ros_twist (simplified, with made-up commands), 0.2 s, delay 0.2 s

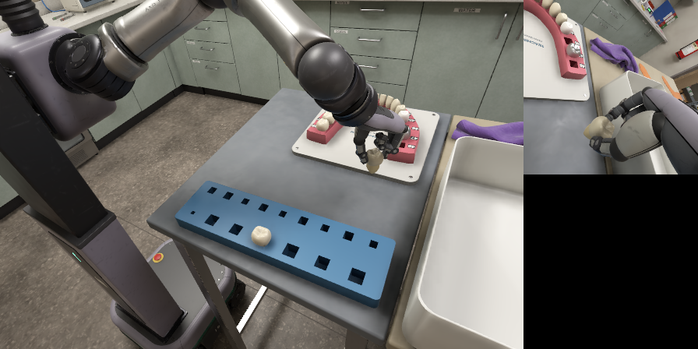R 181 -673 124, 0 1 -100, 68 -73 -1, 13, tips 13 21 104, 13 56 105, 6 38 53, -9 36 47. Base. Camera -246 -760 477, 58 46 -67, 52 -84 -13

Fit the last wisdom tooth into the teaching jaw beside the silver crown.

twist: {linear: {x: 0.163, y: -0.019, z: -0.003}, angular: {x: 0.02, y: 0.00, z: -0.73}}
gripper: {position: 0.000}
thumb: {thumb_x: 0.003, thumb_y: 0.005, thumb_z: 0.001}
index: {index_x: 0.000, index_y: 0.000, index_z: 0.000}
middle: {middle_x: 0.000, middle_y: 0.000, middle_z: 0.000}
ring: {ring_x: 0.000, ring_y: 0.000, ring_z: 0.000}
cmd_vel: {linear: {x: 0.000, y: 0.000}, angular: {z: 0.00}}
